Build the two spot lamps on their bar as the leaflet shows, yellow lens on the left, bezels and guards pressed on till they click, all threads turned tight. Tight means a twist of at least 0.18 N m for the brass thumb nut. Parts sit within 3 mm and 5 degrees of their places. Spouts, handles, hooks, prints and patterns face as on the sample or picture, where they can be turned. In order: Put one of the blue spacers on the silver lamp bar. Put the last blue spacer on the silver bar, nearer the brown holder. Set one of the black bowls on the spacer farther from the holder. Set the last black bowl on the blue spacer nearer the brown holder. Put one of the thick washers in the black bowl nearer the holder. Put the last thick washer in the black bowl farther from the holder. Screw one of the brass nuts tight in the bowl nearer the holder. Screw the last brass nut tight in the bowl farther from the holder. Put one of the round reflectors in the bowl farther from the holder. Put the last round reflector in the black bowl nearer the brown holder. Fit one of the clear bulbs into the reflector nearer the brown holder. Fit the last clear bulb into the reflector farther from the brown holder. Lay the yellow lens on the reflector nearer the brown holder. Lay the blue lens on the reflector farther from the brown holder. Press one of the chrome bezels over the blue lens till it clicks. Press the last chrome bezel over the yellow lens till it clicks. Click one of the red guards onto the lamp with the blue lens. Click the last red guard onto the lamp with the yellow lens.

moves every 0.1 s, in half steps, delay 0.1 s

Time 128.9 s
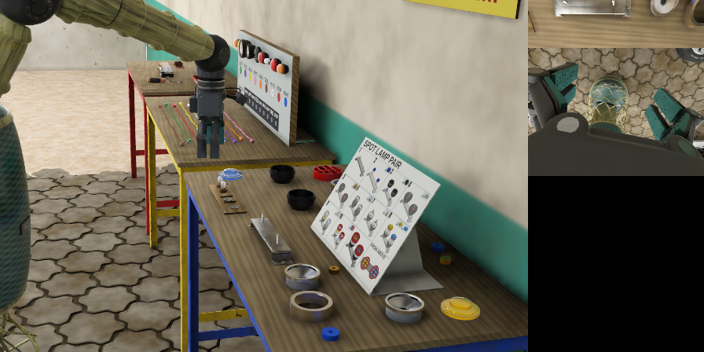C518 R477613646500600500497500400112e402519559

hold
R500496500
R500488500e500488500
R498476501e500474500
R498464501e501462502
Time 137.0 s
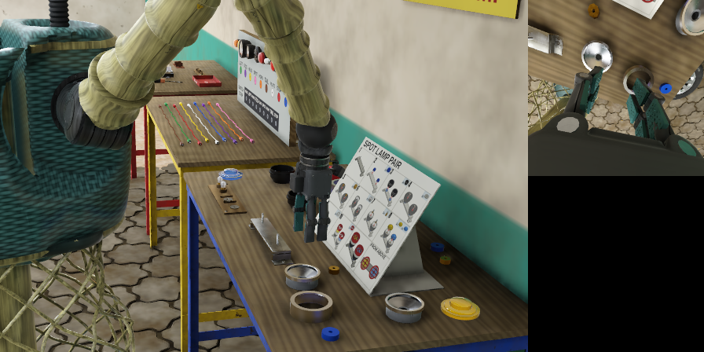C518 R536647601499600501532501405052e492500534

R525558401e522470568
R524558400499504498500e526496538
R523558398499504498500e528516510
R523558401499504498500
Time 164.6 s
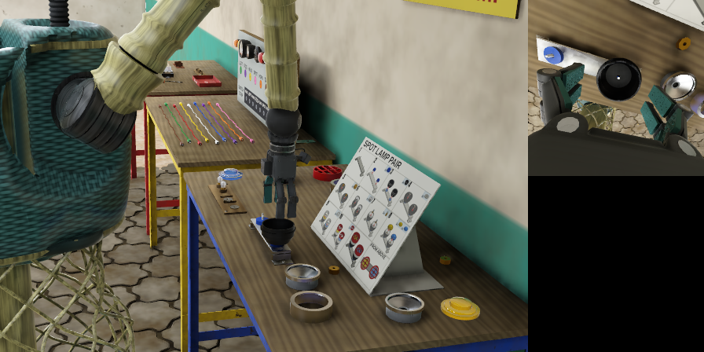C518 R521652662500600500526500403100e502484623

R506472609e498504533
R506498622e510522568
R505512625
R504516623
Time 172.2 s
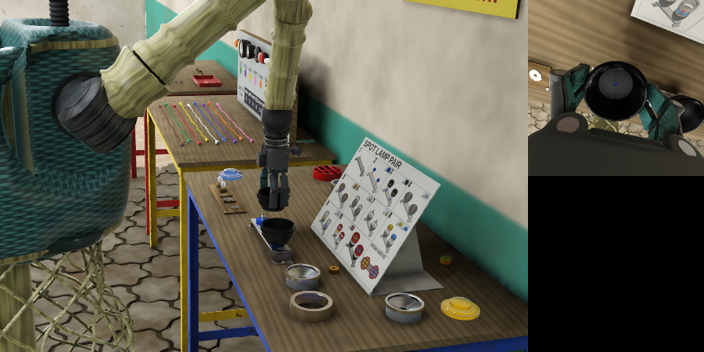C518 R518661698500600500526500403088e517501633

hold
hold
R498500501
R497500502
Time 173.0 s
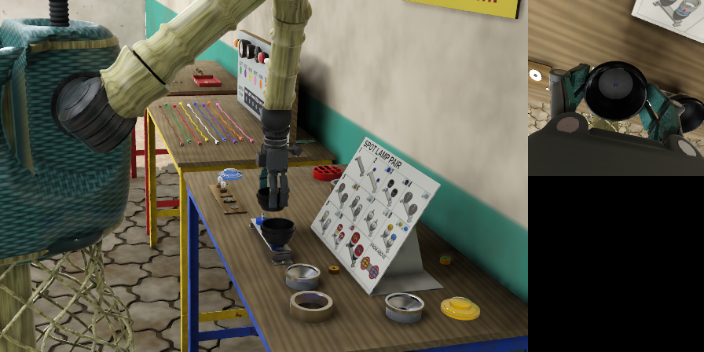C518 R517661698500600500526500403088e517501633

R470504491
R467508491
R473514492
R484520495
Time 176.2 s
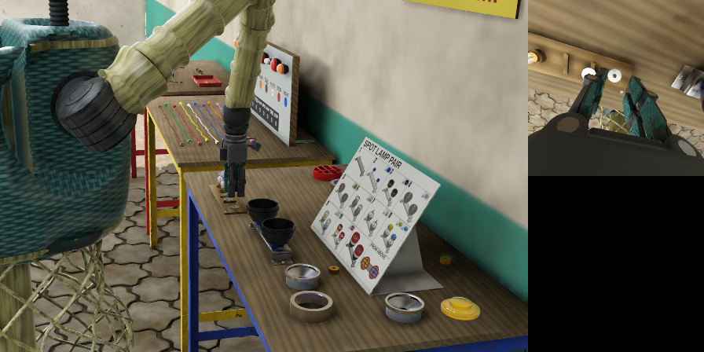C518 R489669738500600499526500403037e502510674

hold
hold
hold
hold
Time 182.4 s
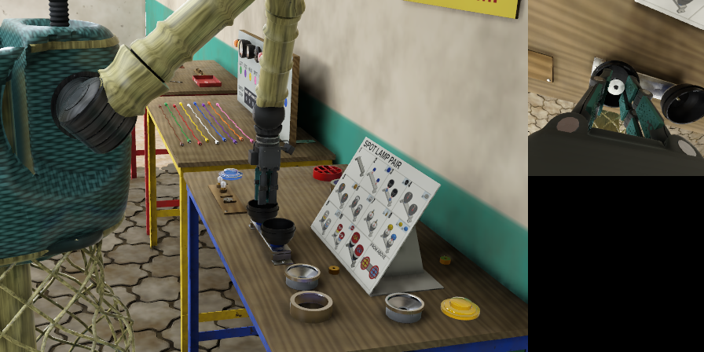C518 R512659696500600500526500403025e513498634

R498506501500500500497
R495518498500500500497
R493528499
R493532499
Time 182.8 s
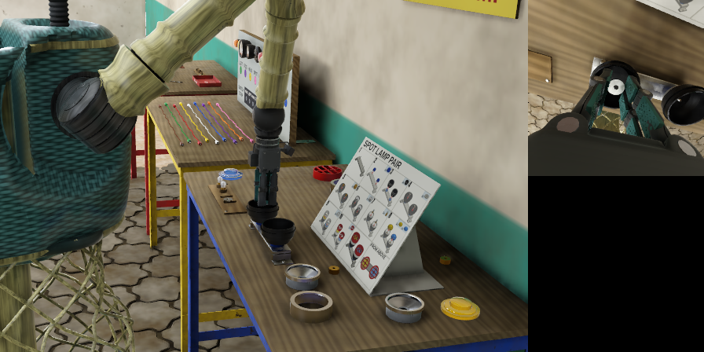C518 R512661696500600500526500403025e513498636

R495528498e504514523
R497520499500500500497e504512516
R499516498500500500497
R500514500500500500497
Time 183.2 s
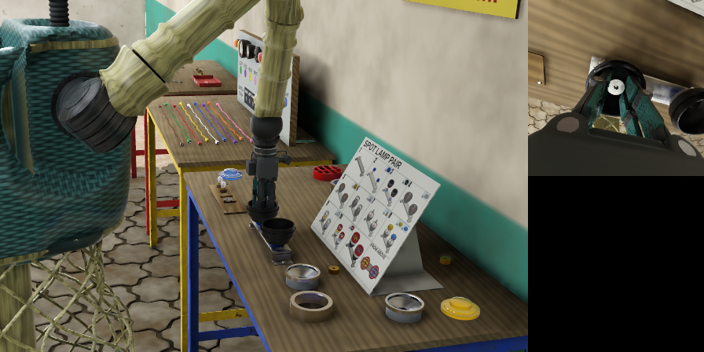C518 R511667696500600500526500403025e514501641

R499508503
hold
R500500500
hold
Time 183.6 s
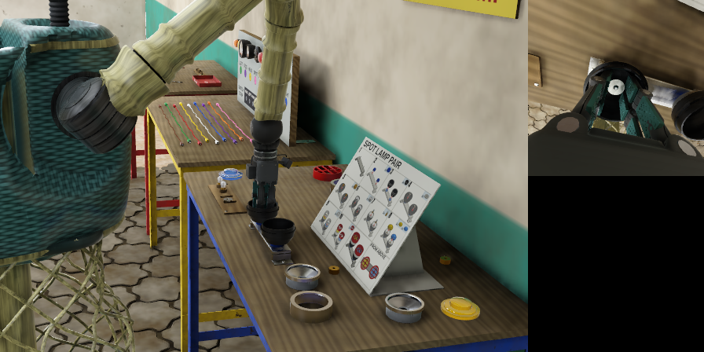C518 R511669696500600500526500403025e514502644

hold
R500500500500500500510
R500500500500500500504
hold
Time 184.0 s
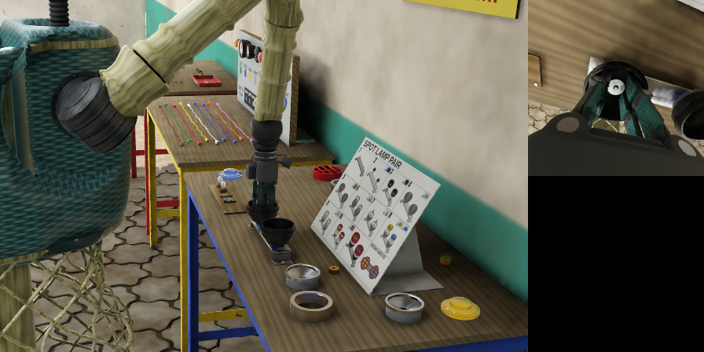C518 R511669696500600500526500403025e514502644

hold
hold
hold
R500484500
R500466500
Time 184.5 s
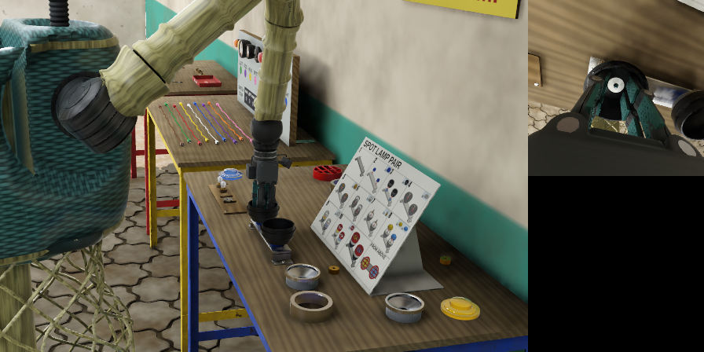C518 R511669696500600500526500403029e514502644

R498450501e496476452
R494442506e497474449
R487436526e490474462
R477438549500500500508e483478486
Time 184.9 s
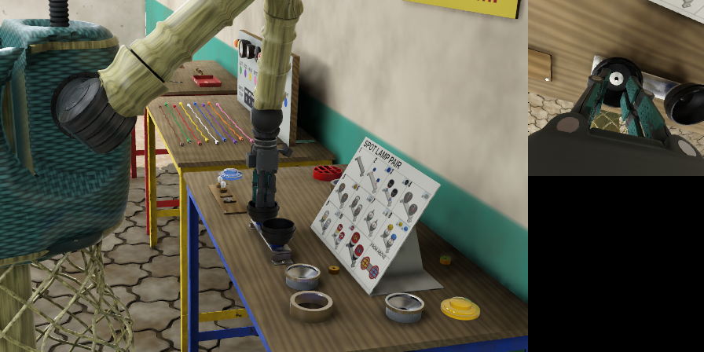C518 R510659696500600500526500403029e513497635

R462460576e480492530
R452488595e480506571
R450516603e480522596
R450530603e480532600
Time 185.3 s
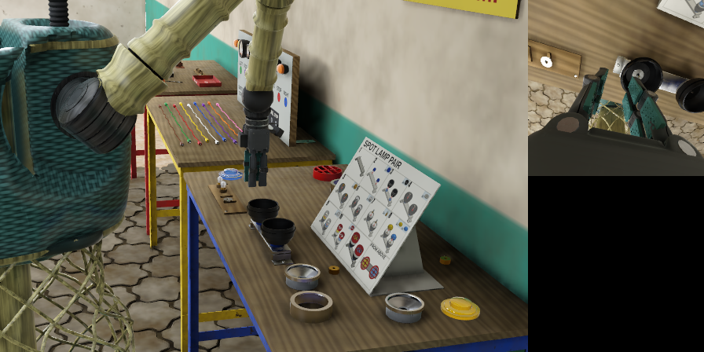C518 R503650711500600500526500403037e508495641

R450540599e480538600
R451544593e477542599
R454548590e476546593
R458548585e477548586
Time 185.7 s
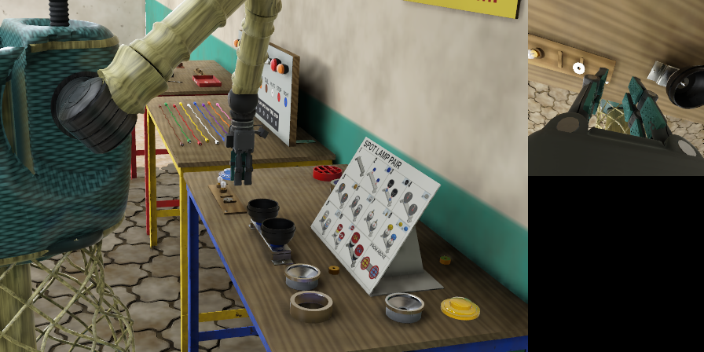C518 R493658732500600499526499403037e504503662

R465546570e481544572
R473540554e484538557
R484532534
R491524517
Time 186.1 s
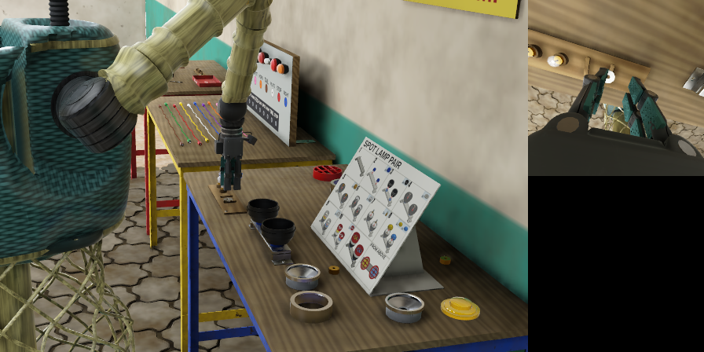C518 R485668748500600499526499403037e500513678

R497514506
hold
hold
hold
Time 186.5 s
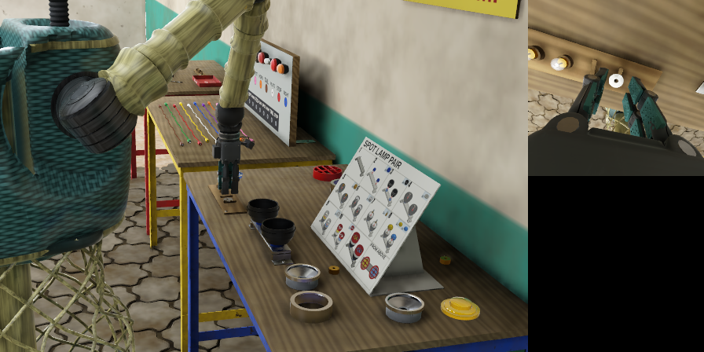C518 R484671750500600500526500404037e499515682

R502516499
R502532499
R500536500
R499528503
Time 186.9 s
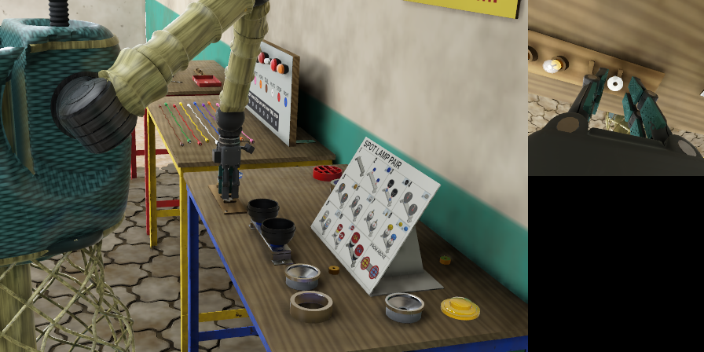C518 R484676750500600500526500403037e499517684

R498516501
hold
hold
R500500500500500500485
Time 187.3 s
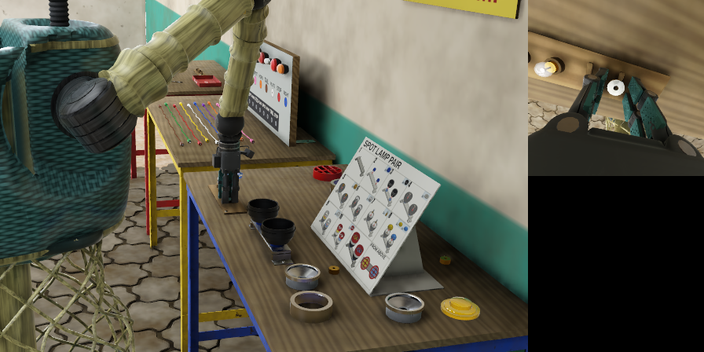C518 R484679750500600500526500404037e498520686

R500500500
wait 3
R500498500500500500497
R500500500500500500497
R500500500500500500497e505502497
R500500500500500500497e505502497
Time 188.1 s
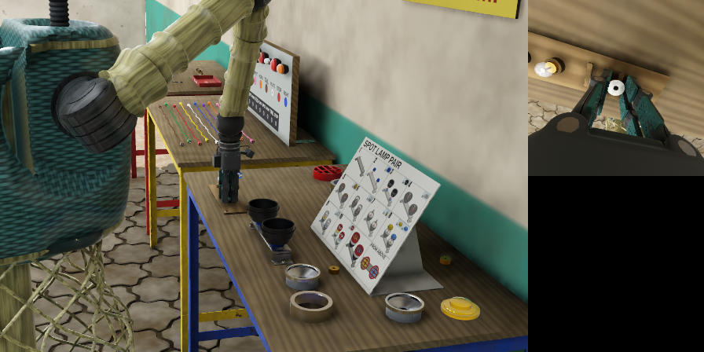C518 R484679750500600500526500404025e498520686

R500500500500500500497e502500499
R500500500500500500497
R500498500500500500497
hold
hold
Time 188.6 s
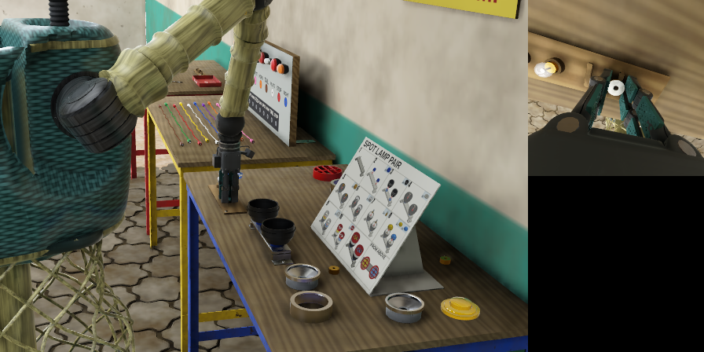C518 R484679750500600500526500403025e499520686

R500480496
R503458489
R515440464e511452446
R527432437500500500497e522444424
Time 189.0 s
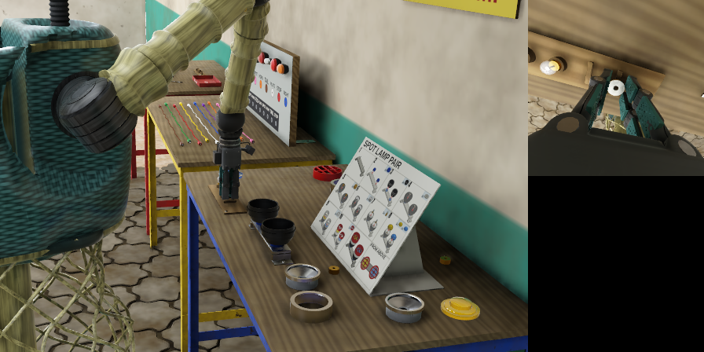C518 R484674750500600500526500403025e499516683

R538436412500500500497e525440409
R544448398500500500497e526444403
R545460391500498500497e527452400
R547466387498500501497e526458399
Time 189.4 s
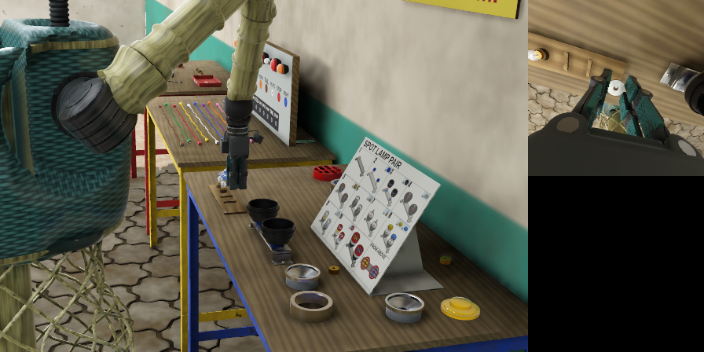C518 R492661732500600501526501403025e503504665

R551474385498500501497e524464400
R550480383498500501497e522470399
R550484383497500499497e522476399
R550488383497500499497e519480398
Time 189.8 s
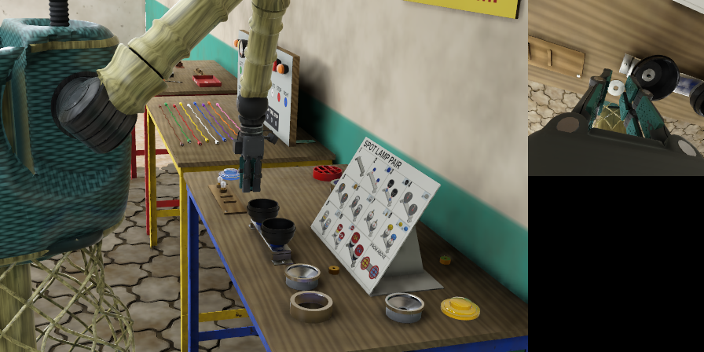C518 R502655708500600501526501404025e508495643

R550492383498500501497e518484396
R550494383500500500497e514488394
R551496385499500498497e512492393
R549500390497500499497e508498399
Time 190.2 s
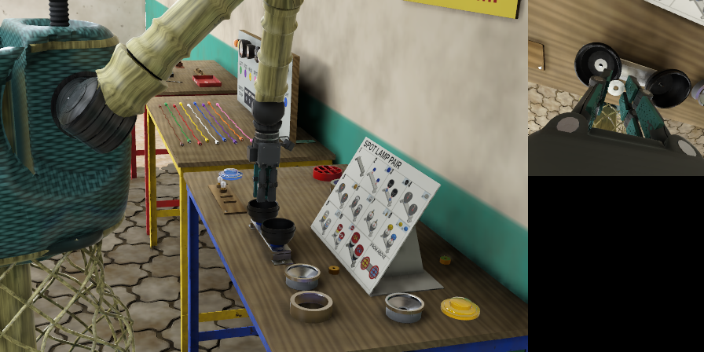C518 R512653682500600501527501404025e511492620

R540512407497500499497e509506426
R532522430497500499497e511510457
R521530459497500499497e512512493
R508528482499500498497e510510517
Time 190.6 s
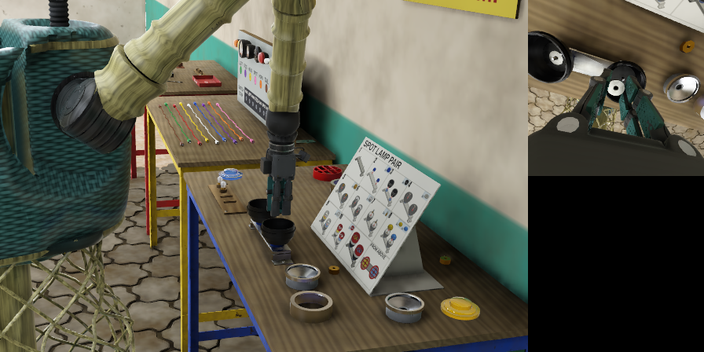C518 R521655662500600501527501404025e514493602

R502518495499500498497e504504520
R500504500499500498497e500500512
R500500500498500501497e500500504
R500500500500500500497e499500503
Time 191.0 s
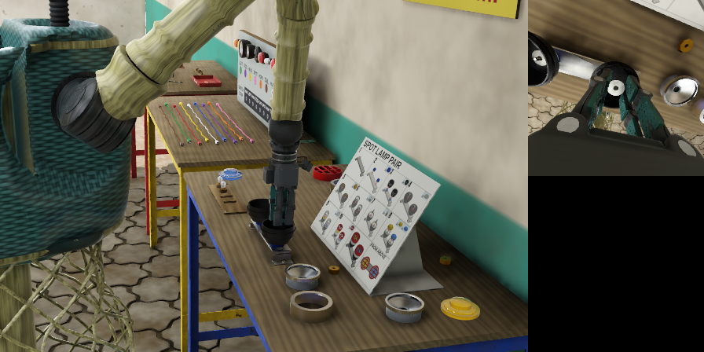C518 R522659659500600500527500404025e515494604

R500500500500500500497
R498498501500500500497
R498502501500500500497
R496516500500500500497
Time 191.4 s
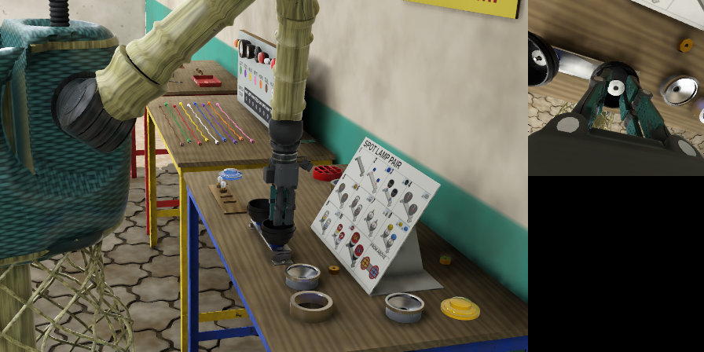C518 R522659659500600500527500404025e515495604

R493530499500500500497
R490536499500500500497
R493532499500500500497
R496524500500500500497
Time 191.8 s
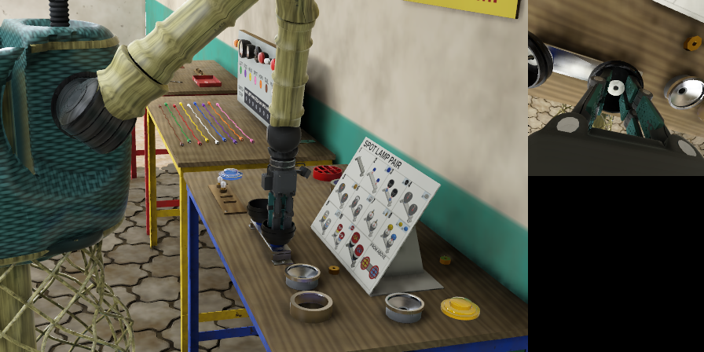C518 R521665659500600500527500404025e516496612

R497518499500500500497
R500508500500500500497
hold
hold
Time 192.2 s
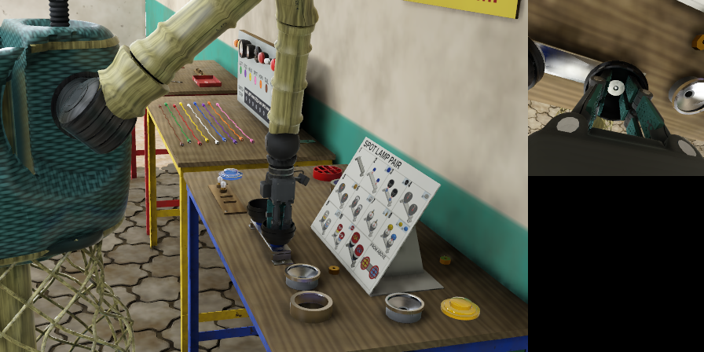C518 R521669659500600500527500404025e517498618

hold
R500500500500500500510
R498500501500500500504
hold
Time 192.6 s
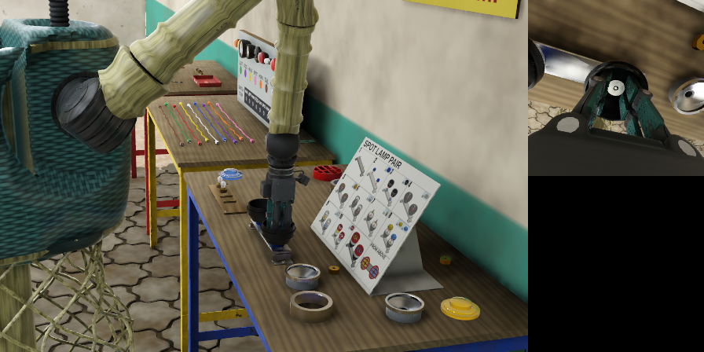C518 R521669659500600500527500404027e517498618

hold
R500500500
hold
hold
R500484500e499494473
